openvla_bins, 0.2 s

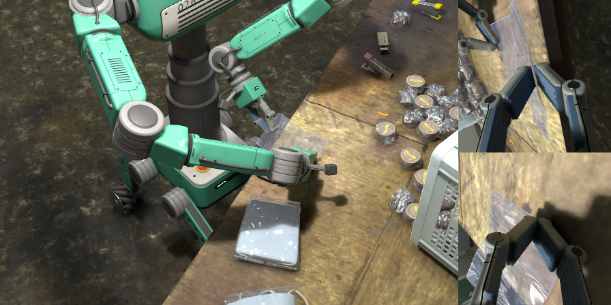R 208 25 1916, 38 -2 92, -32 93 16, 0. L 108 -61 1972, 53 85 4, -53 29 80, 3. Base. Camera 1464, -3 -67 -74

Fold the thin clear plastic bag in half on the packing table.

128 128 128 128 128 128 0 133 123 118 141 112 142 0 128 128 128
